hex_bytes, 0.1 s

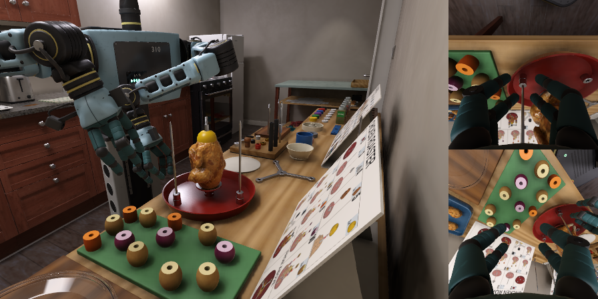R -188 183 473, 37 93 7, -20 0 98, 52, tips 18 -34 131, 19 34 131, -19 34 131, -19 -34 131. L -182 308 659, 35 91 -20, 49 0 87, 37, tips 18 26 131, 19 -27 131, -19 -14 131, -19 20 131. Base. Camera 1197, -1 34 94, 100 2 0

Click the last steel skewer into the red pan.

80080080080080080089280080080080080080080080080080080080077D7FA6B58157FB81FB9780080D80D8007DC80B8007BD81B800849817800800800
